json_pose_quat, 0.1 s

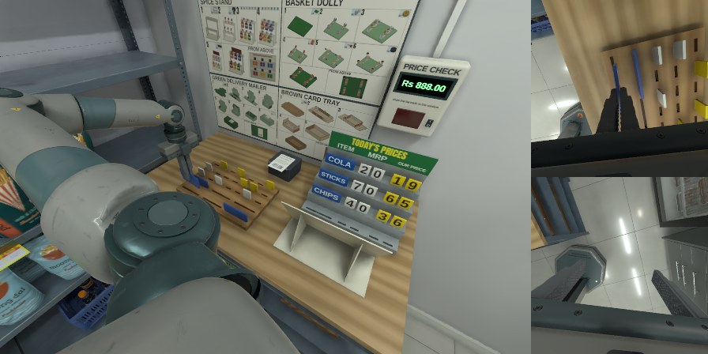R 457 -391 351, 0 0 -100, 0 -100 0, 128. L 180 764 108, 0 0 -100, 94 34 0, 5. Base. Head 57 41. Camera 97 72 639, 41 64 -65, 84 -54 0
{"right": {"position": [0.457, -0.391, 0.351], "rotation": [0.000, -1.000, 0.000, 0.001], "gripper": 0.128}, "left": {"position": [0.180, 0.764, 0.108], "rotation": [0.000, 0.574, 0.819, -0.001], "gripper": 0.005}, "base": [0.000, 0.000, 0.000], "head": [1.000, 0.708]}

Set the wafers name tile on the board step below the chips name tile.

{"right": {"position": [0.457, -0.390, 0.351], "rotation": [0.001, -1.000, 0.000, 0.001]}, "left": {"position": [0.200, 0.744, 0.120], "rotation": [0.000, 0.654, 0.757, -0.002], "gripper": 0.000}}
